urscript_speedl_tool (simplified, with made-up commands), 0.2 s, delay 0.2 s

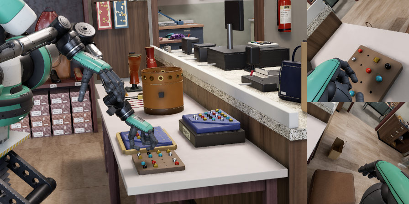R -163 261 1408, 0 100 0, 99 0 -16, 96, tips 15 -12 123, 21 106 124, 4 106 125, -13 107 122, -28 104 102. L -67 538 1779, -2 100 0, -98 -2 22, 11, tips 17 -28 106, 17 -66 107, 7 -43 74, -10 -40 66, -22 -39 59. Camera 590, -1 20 98, 100 6 0

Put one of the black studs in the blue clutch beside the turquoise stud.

right: speedl(in_tool([0.000, 0.000, 0.000, 0.00, 0.00, 0.00]), a=5)
right: rq_move(0)
right: set_thumb([0.000, 0.000, 0.000])
right: set_index([0.000, 0.000, 0.000])
right: set_middle([0.000, 0.000, 0.000])
right: set_ring([0.000, 0.000, 0.000])
right: set_little([0.000, 0.000, 0.000])
left: speedl(in_tool([0.111, -0.036, 0.049, -0.03, -0.03, 0.26]), a=5)
left: rq_move(225)
left: set_thumb([0.000, 0.000, 0.000])
left: set_index([0.000, 0.000, 0.000])
left: set_middle([0.000, 0.000, 0.000])
left: set_ring([0.000, 0.000, 0.000])
left: set_little([0.000, 0.000, 0.000])
